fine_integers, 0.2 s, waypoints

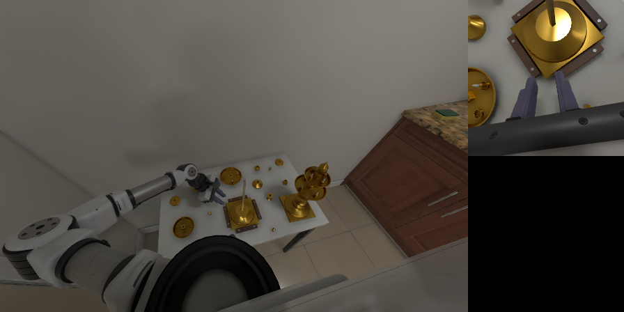R 587 -49 66, -21 -53 -82, -91 40 -2, 27. Base. Head -14 48. Camera 246 -19 738, 65 -16 -74, -25 -97 0
58690,-4899,6569,14151,-21854,4691,2666,0,0,0,-2490,8382

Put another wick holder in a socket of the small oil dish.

53823,-2082,6711,11264,-23748,3350,2666,-3,-24,0,-2498,8386
